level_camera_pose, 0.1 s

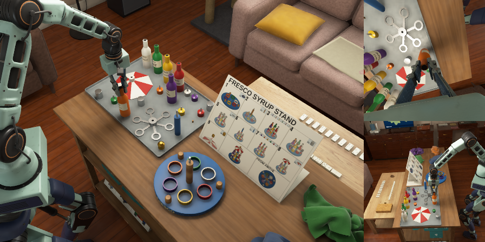R -259 1021 1046, 0 100 1, -80 1 -60, 20. Base. Camera 1184, -1 76 65, 100 1 0
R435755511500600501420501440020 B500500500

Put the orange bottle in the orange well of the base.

R440751504500600500425500434000
